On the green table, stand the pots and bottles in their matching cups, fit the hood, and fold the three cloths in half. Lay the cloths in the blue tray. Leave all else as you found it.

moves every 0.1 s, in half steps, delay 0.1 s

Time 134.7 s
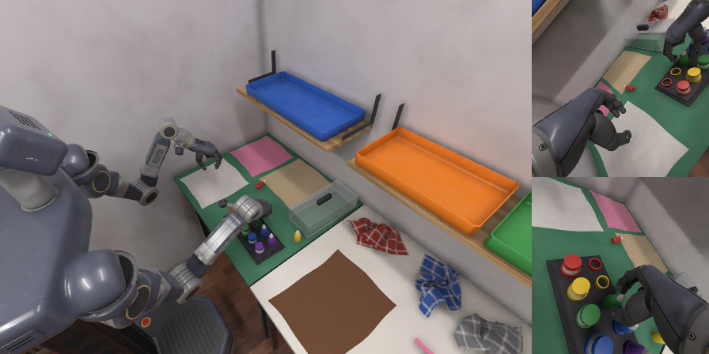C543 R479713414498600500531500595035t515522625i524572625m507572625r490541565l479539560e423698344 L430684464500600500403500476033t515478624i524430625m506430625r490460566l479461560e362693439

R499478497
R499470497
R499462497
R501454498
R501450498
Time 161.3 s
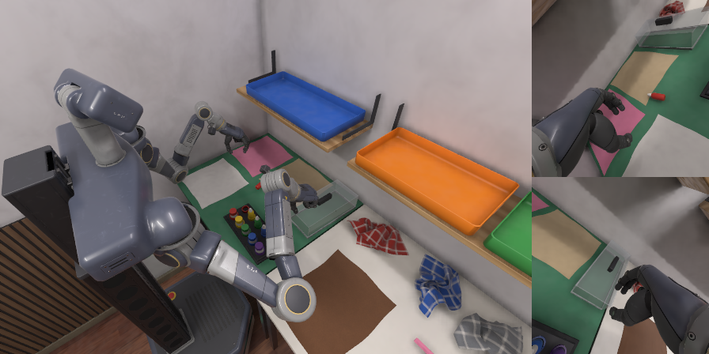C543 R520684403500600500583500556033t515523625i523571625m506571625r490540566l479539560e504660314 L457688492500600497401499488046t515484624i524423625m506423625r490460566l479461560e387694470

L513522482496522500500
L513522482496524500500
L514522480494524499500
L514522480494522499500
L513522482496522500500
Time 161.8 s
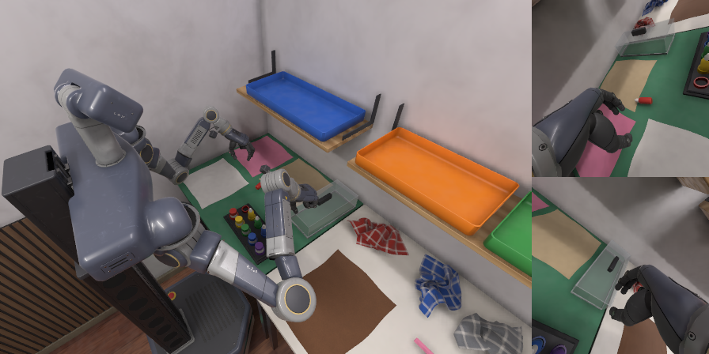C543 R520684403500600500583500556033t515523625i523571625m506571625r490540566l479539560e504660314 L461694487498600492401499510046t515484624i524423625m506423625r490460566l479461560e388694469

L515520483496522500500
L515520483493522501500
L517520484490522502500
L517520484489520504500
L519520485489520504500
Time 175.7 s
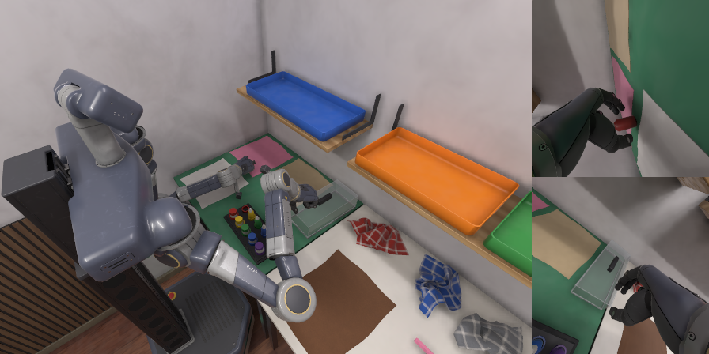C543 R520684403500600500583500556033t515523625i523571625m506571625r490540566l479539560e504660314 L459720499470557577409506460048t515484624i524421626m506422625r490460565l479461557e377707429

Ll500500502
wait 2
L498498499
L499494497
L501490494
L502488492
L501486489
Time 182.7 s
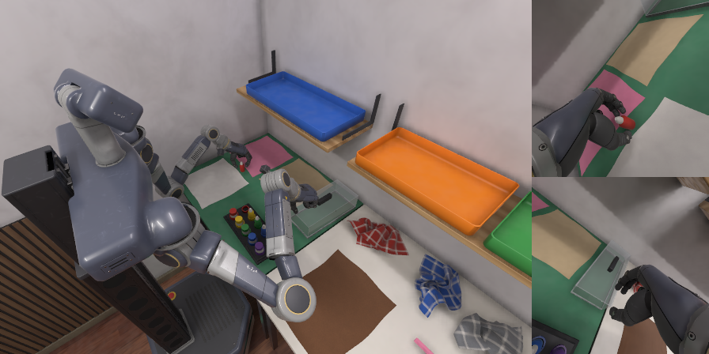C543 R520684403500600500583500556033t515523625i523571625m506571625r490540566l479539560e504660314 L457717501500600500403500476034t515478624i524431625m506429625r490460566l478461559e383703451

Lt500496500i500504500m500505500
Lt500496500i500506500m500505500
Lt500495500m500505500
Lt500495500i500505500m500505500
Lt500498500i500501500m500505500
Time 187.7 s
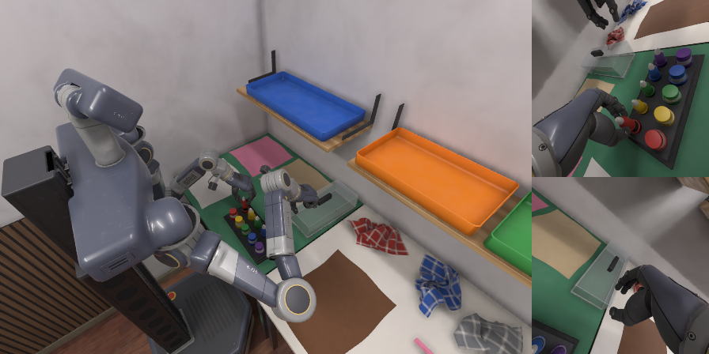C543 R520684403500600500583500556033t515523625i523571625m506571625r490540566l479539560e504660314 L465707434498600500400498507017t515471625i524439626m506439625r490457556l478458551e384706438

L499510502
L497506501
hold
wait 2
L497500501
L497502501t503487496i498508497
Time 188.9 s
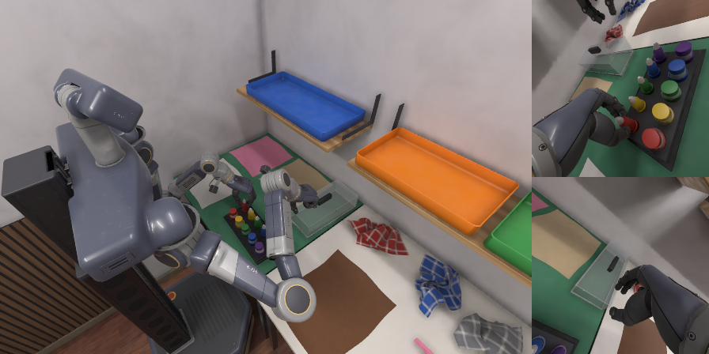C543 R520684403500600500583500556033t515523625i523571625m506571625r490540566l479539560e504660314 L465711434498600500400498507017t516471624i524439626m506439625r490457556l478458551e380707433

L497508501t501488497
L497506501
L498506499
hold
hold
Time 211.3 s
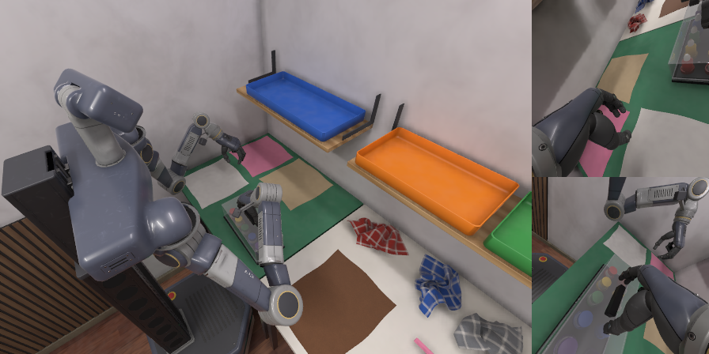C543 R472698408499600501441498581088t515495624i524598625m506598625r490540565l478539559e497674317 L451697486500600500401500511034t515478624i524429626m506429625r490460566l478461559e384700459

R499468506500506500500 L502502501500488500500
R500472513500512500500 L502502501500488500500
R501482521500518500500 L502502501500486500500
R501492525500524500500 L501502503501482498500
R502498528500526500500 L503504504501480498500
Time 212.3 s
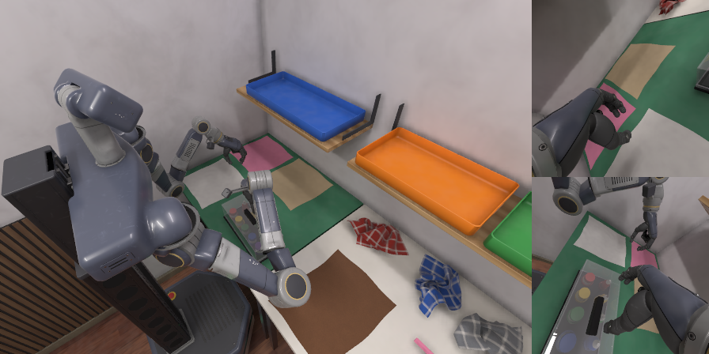C543 R473691419499600501470499595087t515496624i524598625m506598625r490540566l478539559e502670326 L453700488500600500402500479034t515478624i524429626m506429625r490460566l478461559e384702454

R503498526500524500500 L504504502500480500500
R502498528501524498500e508492529 L504504502502480501500
R500500527501526498500e508492529 L503504504502478501500
R500500527500526500500 L503504504500478500500
R502498528500524500500 L502504501500478500500
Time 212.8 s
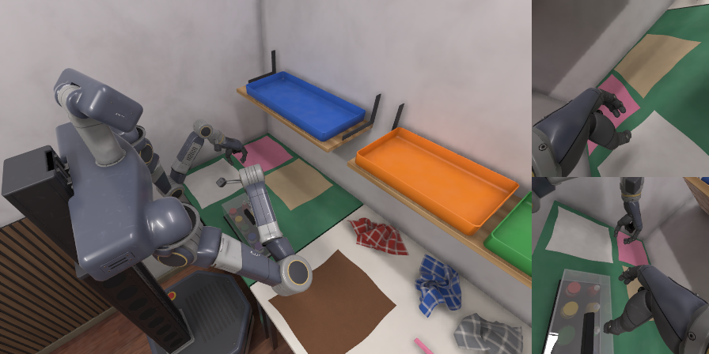C543 R474691427500600501494499600087t515496624i524598625m506598625r490540566l478539559e504669333 L455701489500600500408500460034t515478624i524429626m506429625r490460566l478461559e384703451

R502498528500524500500 L504504502500478500500
R501500525500524500500 L503506504501480498500
R501500525501526498500 L503506504501480498500
R502498528501526498500 L502504501500480500500
R502498528500524500500 L502502501500482500500
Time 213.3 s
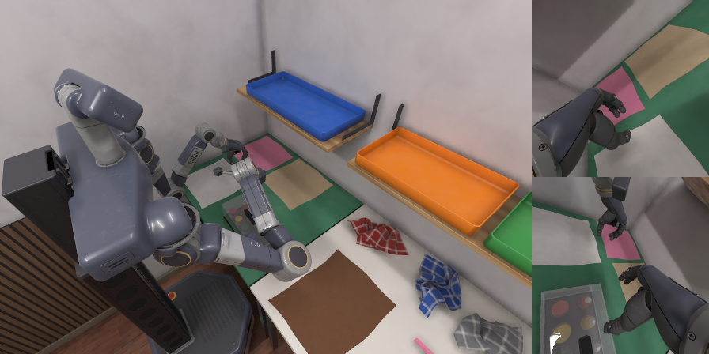C543 R475691435500600501518499598087t515496624i524598625m506598625r490540566l478539559e505668344 L456703490501600500419500442034t515478624i524429626m506429625r490460566l478461559e385704449

R503500526500524500500 L501502503500484500500
R501500525500524500500 L503502504502484501500
R500498522500522500500 L502502501502486501500
R501498521500518500500 L502502501500488500500
R500500518500516500500e496490530 L500502500500488500500
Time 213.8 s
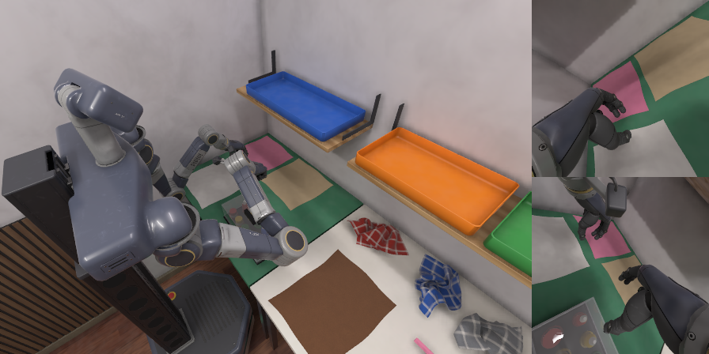C543 R476691442500600500540500592087t515496624i524598625m506598625r490540566l478539559e504667355 L457704491500600500429500430034t515478624i524429626m506429625r490460566l478461559e386704448

R501500516501516498500e498490526 L500502500500490500500
R500504513501512498500 L500502500500492500500
R500510509500510500500 L500500500500492500500
R500512504500506500500 L501500498500494500500
R500512500 L501500498500494500500
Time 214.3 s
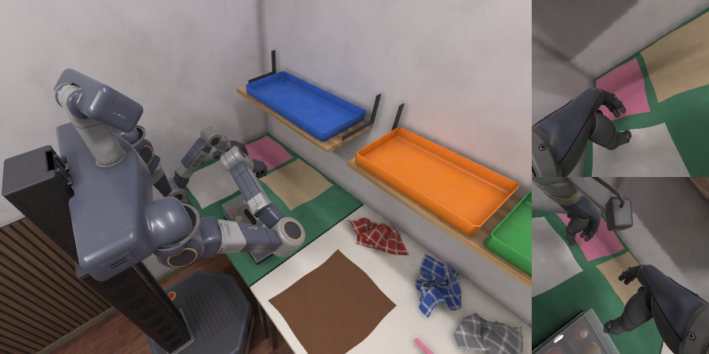C543 R476692447500600500552500585087t515496624i524598625m506598625r490540566l478539559e502666361 L457704492500600500436500423034t515478624i524429626m506429625r490460566l478461559e386704448

R498510499500500500500
R498508499 L501498498500498500500
hold
R499500497 L498500499
hold
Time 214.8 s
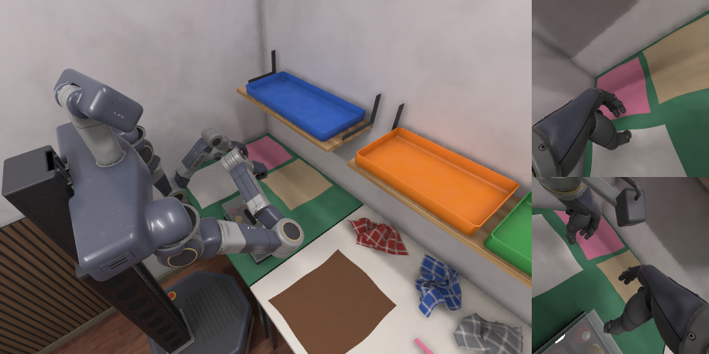C543 R476695447500600500553500585087t515496624i524598625m506598625r490540566l478539559e502668361 L457704492500600500438500421034t515478624i524429626m506429625r490460566l478461559e387704448

L498498499
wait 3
L499498497
hold
hold
B496501504
B485503514
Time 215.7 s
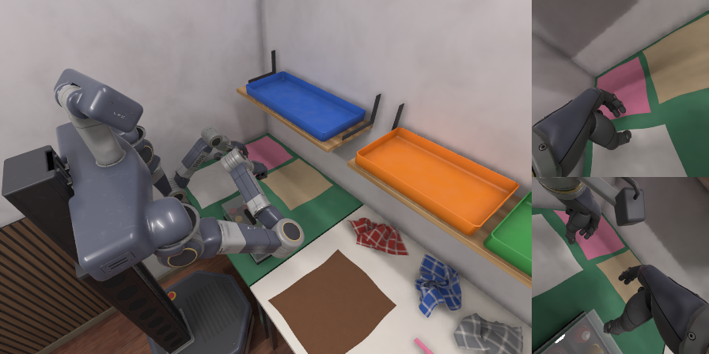C543 R476695447500600500553500585087t515496624i524598625m506598625r490540566l478539559e502668360 L457704492500600500438500421034t515478624i524429626m506429625r490460566l478461559e387704448

B471505527
L491496496 B457507539
B449508546
B446508549
B449507547
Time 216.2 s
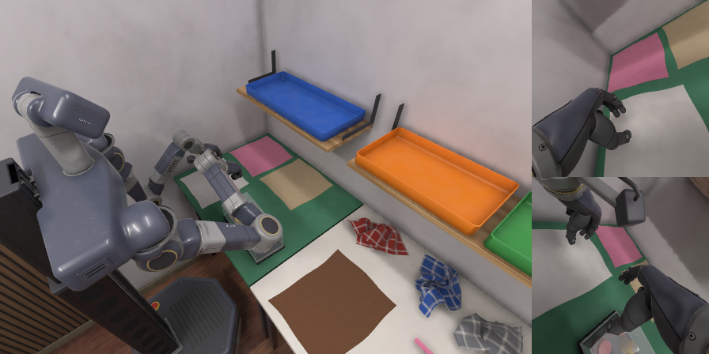C543 R446694448500600500541500591087t515496624i524598625m506598625r490540566l478539559e486668365 L422704490500600500449500414034t515478624i524429626m506429625r490460566l478461559e362704439

B457507540
B470505528
B485502514
hold
hold
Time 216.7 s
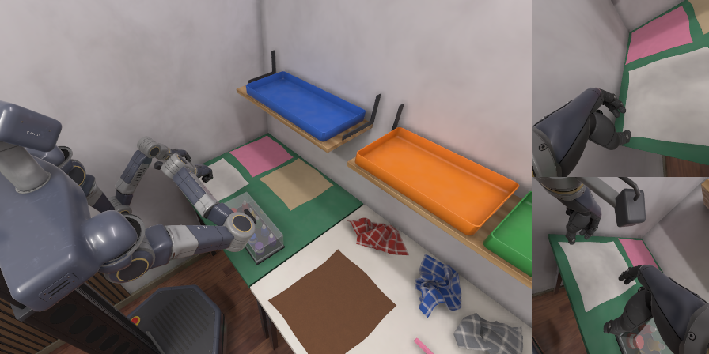C543 R422694445500600500531500595087t515496624i524598625m506598625r490540566l478539559e468668368 L392704484501600500459500409034t515478624i524429626m506429625r490460566l478461559e335704425

hold
hold
hold
hold
hold
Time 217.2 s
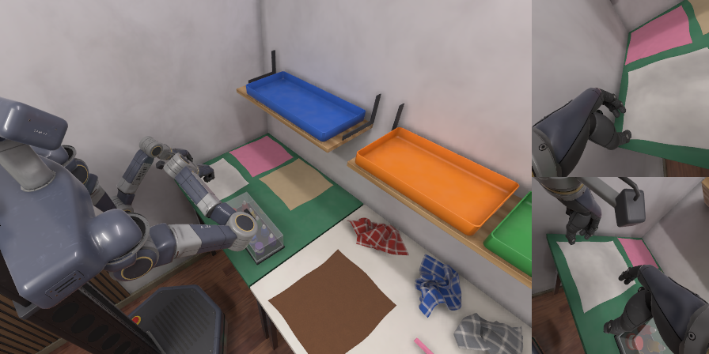C543 R423694446500600500531500595087t515496624i524598625m506598625r490540566l478539559e469668368 L394704485500600500459500409034t515478624i524429626m506429625r490460566l478461559e336704426

hold
hold
Rt500502500i500498500m500499500
R496502498t500510500i500490500m500491500 L496500498
R496506498t500513500i500487500m500488500 L496502500
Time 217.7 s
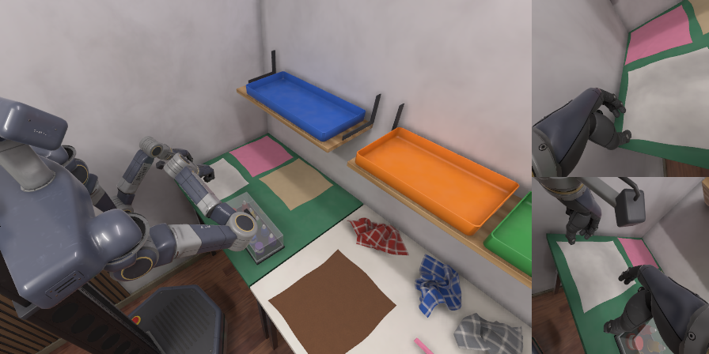C543 R423695446500600500531500595084t515498624i524596625m506597625r490540566l478539559e468668368 L394705485500600500459500409034t515478624i524429626m506429625r490460566l478461559e336704426

R496510500t500512500i500487500m500488500 L497506501
R496514503t500512500i500487500m500488500 L496510503
R495520502t500511500i500488500m500488500 L494512504
R492524503t500510500i500495500m500488500 L491514504
R489528504t500503500i500495500m500495500 L488516505
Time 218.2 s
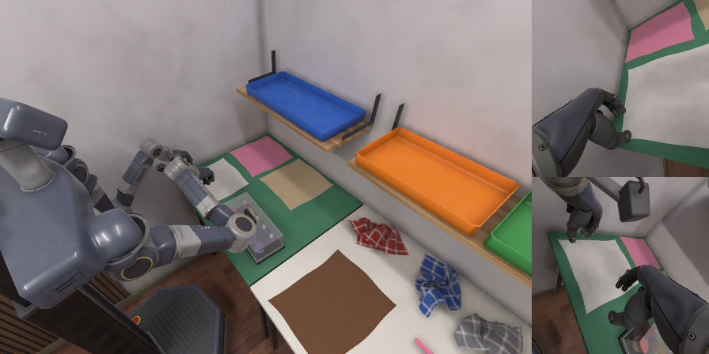C543 R422699447500600500531500595043t515517624i524575625m506577625r490540566l478539559e467669368 L393707486500600500459500409034t515478624i524429626m506429625r490460566l478461559e335705424

R489530504t500502500m500496500 L488518505
R489530504t500503500 L490520506
R490532502t501506499i500498500m500496499r500500499 L490520506
R491532504t500502500i500499500m500499500r500499500e494508499 L490520506
R491530504r500500501e495506502 L493520505
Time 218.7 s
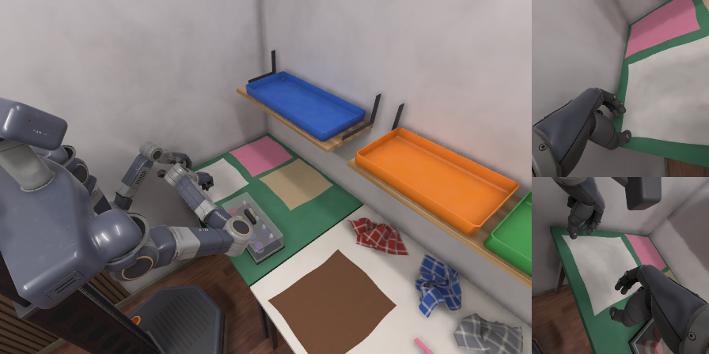C543 R419708448500600500531500595032t515523624i524571625m506570625r490540566l478539559e465673367 L390713488500600500459500409034t515478624i524429626m506429625r490460566l478461559e334706419

R492528503r500500501e494508499 L494520504
R494528499m500501500 L495518502
R496526500 L497516501
R498524499 L498516499
R498522499 L498514499
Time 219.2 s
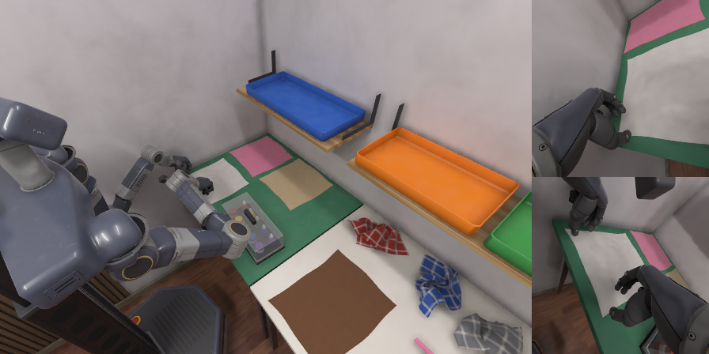C543 R417716449500600500531500595033t515522624i524570625m506571625r490540566l478539559e463676367 L389718489500600500459500409034t515478624i524429626m506429625r490460566l478461559e333706416

R501522498 L499514497
R501518498 L499512497
R499516497 L499510497
R499514497 L499508497
R499512497 L501508498
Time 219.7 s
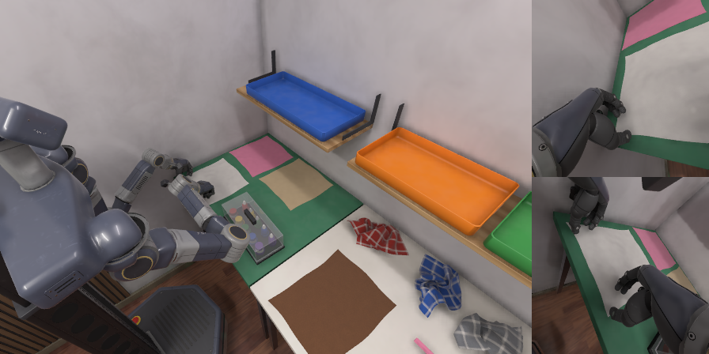C543 R417721449500600500531500595033t515522624i524570625m506571625r490540566l478539559e462678365 L388722489500600500459500409034t515478624i524429626m506429625r490460566l478461559e333707413

R500510500 L500506500
R500508500 L498506499
R499506497 L499504497
L499502497
Li500501500
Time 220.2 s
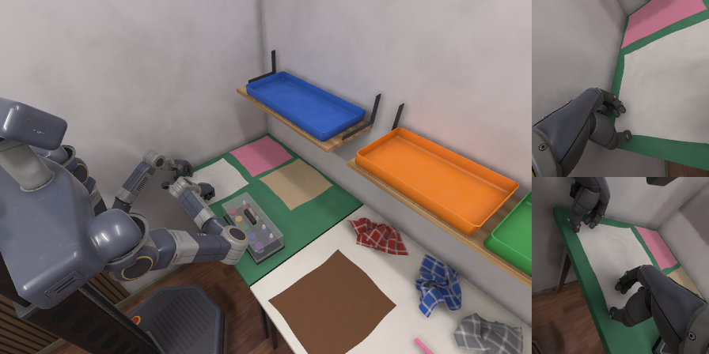C543 R417724449500600500531500595033t515523624i524570625m506571625r490540566l478539559e461680364 L388724489500600500459500409034t515478624i524428625m506429625r490460566l478461559e333707412

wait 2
Rt500505500i500495500m500495500 Lt500494500i500506500m500505500
hold
Ri500495500m500495500 Lt500495500i500506500m500505500
R500502500t500505500i500495500m500495500 Lt500495500i499502499m500505500
Rt500505500i500495500m500495500 Lt500495500m500505500
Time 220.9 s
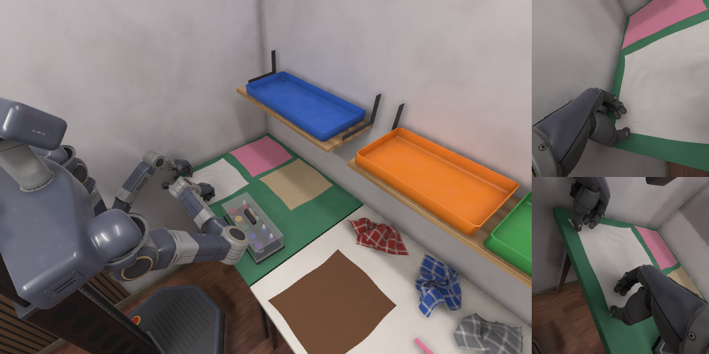C543 R417724449500600500531500595025t515526625i524565625m506566625r490540566l478539559e461680364 L388724490501600500459501409024t515472625i524431626m506435625r490460566l478461559e333707412

Rt500506500i500495500m500495500 Lt500495500m500505500
Rt500501499i500495500m500495500 Lt500495500m500505500
Ri500495500m500495500 Lt500494499i500499500m500505500
Ri500495500m500495500 Lt500493499m500505500
Ri500494500m500494500 Lt500497499m500505500
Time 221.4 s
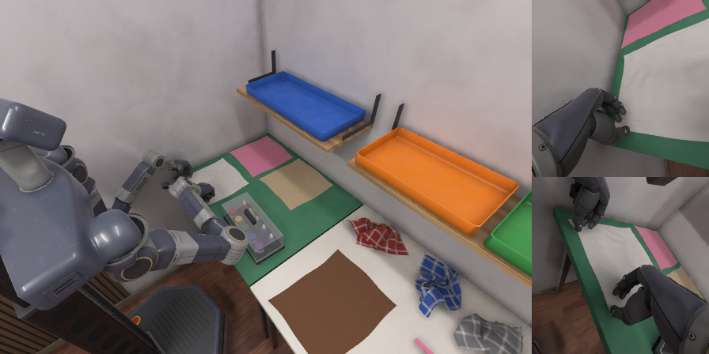C543 R417724449500600500531500595016t515526624i524557626m506559626r490540566l478539559e461680364 L388724489500600500459500409016t515469625i523432625m506443625r490460566l478461559e333707412

R499502497i500494500m500494500 Li500499500m500505500
Ri500494499m500499499 Lm500505500
Ri499494498 Lm500506499
Rt501509499m499494498r500500499 L500502500t500497499i500499500m500504499
Rt500504500i500498500m500496500 Lt501489497i500503499m499503498r500500499
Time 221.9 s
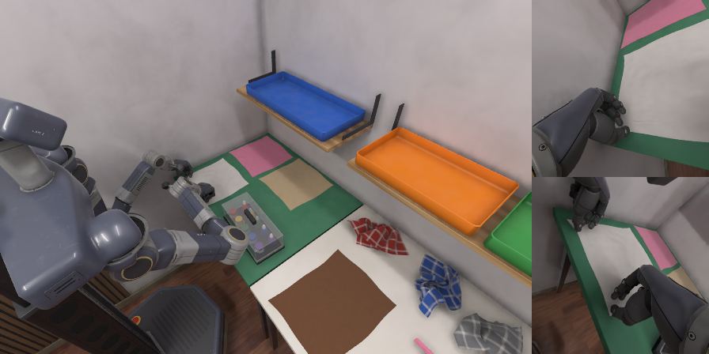C543 R417724449500600500531500595009t515527624i524548624m507556625r490540566l478539559e461680364 L388724489500600500459500409013t515469625i524431625m507451625r490460566l478461559e333707412

Rt500505500m500495500 Lt502481494i499508498m499505496r500500497l500500498
Rt500505500m500496500 Lt503477492i499510498m499507496l501500497
Rm500495500 Lt502484494r500500497
Rt500506500m500495500r500500501 Lr500500497l501499498
Rt500505500m500499500 Li500503500m500504498r500500497l500500498
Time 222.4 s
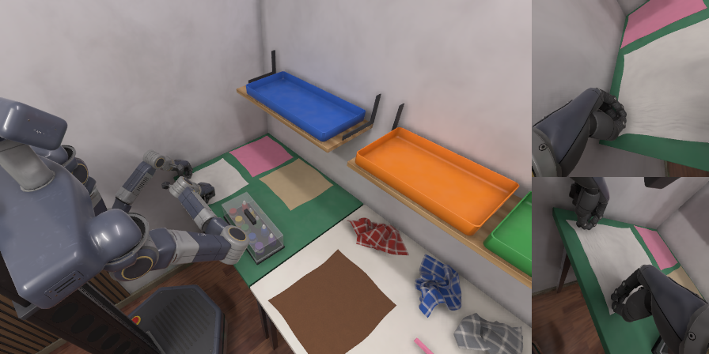C543 R417724450500600500531500595000t515535624i524547625m507550626r490540566l478539559e461680364 L388724489500600500459500409000t518450619i523439623m505456622r490460563l479460556e333707412

Rt500505500 Lt497510505i501499502m501497503r500500504l500501504
Rt500505500 Lt497509505m501497504
Rt500506500 Lt497506504i501501501
Rt500507500 Lt497502503i500503501
Rt500508499 Lt497501502i500504500
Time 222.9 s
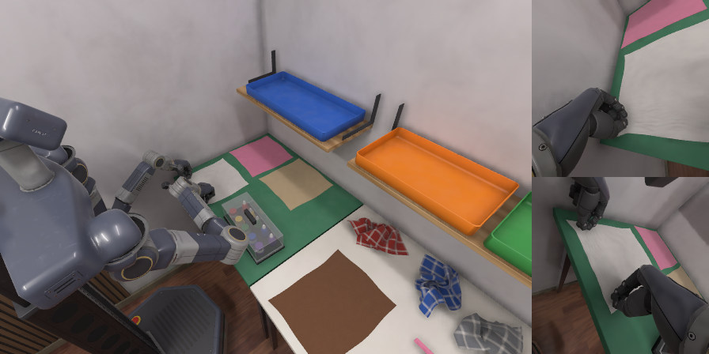C543 R417724449500600500531500595000t515539625i524548625m507550626r490540566l478539559e461680364 L388724489500600500459500409000t518454623i524440625m506456624r490460566l479461560e333707412

Rt501508498m500498499 Lt497500501i500505500
Rt502512495i498495498m499494497r500500498 Lt497499500i500506499
Rt502520492i496491496m499491495r500500497l501500497 Li500507499
Rt503524489i496489495m499489494r500500497 Lt497500500i500507499
Rr500500497 Li499508499
Rr500500497l501501497 Li499508499
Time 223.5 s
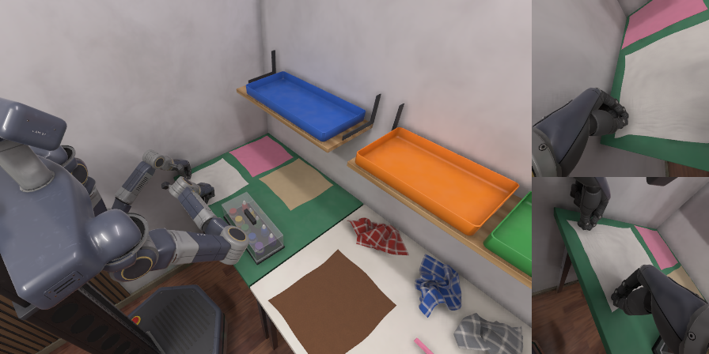C543 R417724449500600500531500595000t514542625i524546624m505548625r490540564l479539557e461680364 L388724490500600500459500409000t518453624i525443626m506455625r490460566l479461560e333707412

Rt503517492m502493496r500500497 Li499509498
Rt502514494r500500497l500500498 Lt498492497i498508497m500501498r500500499l500500499
Rr500500497l500500498 Lt499483494i496511496m499505497r500500497l500500498
Lt500477490i495514494m499507495l501500497
Ri495492496r500501498l500501498 Lr500500497
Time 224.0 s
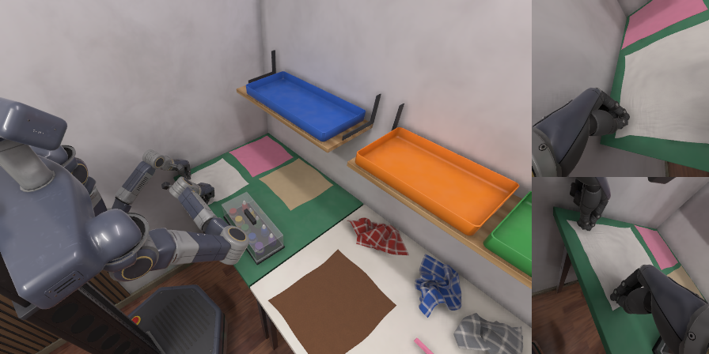C543 R417724449500600500531500595000t516550622i525545624m505545623r490540559l479540553e461680364 L388724490500600500459500409000t518453624i525446627m506456624r490460565l479461559e333707412

Lr500500497l501499497
Rl500501499 Lr500500497
Rr499501499l500501499 Li496512495m500503499r500500497l500500498
Rt502514493 Lt503486494r500500497l500500498
Rr500501499 Ll500500498
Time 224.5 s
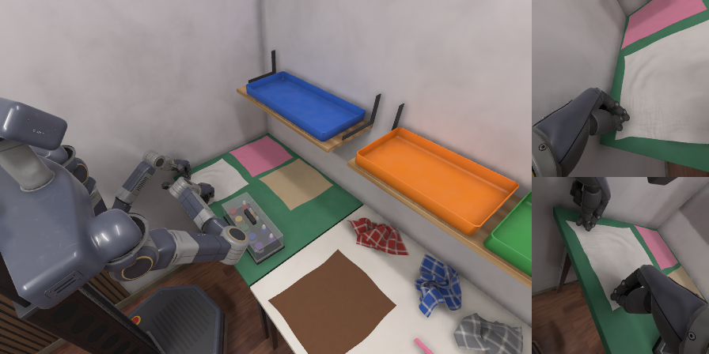C543 R417724449500600500531500595000t516550622i525546624m505545623r490541557l479541551e461680364 L389724490500600500459500409000t515445622i525448626m505460621r491460560l479460555e333707412

Rr500502499 Lr500499498l500499498
hold
Lr499499499l500499499
Lr499499499l500499499
hold
Lr500499499l500499499
Lt501485493r500498499
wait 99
R501498498 L502500496
R501494498 L502498496
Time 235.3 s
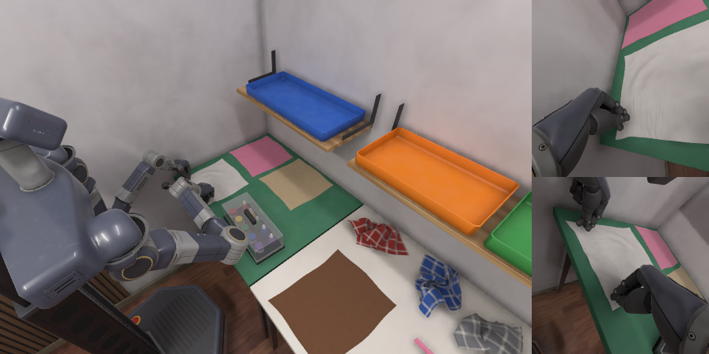C543 R417724449500600500531500595000t516550622i525546624m505545623r490543556l478541551e461680364 L388724490500600500459500409000t517445622i526448626m506460622r490457556l478458551e333707412

R502492501 L501494498
R502490501 L503490499
R502488501e506488510 L503486499
R501486503e506488510 L503484499
R501484503t499495502i498503501m501505501r500499503l500499503 L504484500
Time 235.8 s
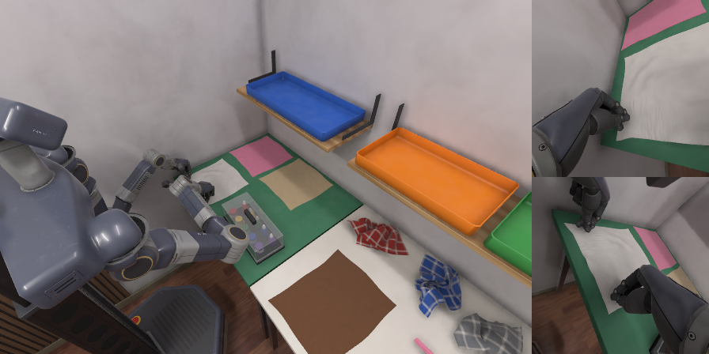C543 R418722450500600500531500595000t516551622i525546624m505545623r490543556l478541551e462678365 L389722489500600500459500409000t517445622i526448626m506460622r490457556l478458551e333707413

R502484501r500498505l501499505 L504484500t498511502i498501500m501490504r500501502l501501502
R502488501t501505498i497497499m501499499 L505486498t499512503i499501500m500489503r500502505l501502505
R502490501t500503499i498495498m501499500r500501498l500501498 L504490497i499501500m500489503r500502507l501502506
R502492501t499495500i500498499m500502501r500501497l500500498 L503492499t499510503r500501506l500501505
R500494500t498494501i500499500m500503502r500500499l500500499 L500492500t499509502m500491504
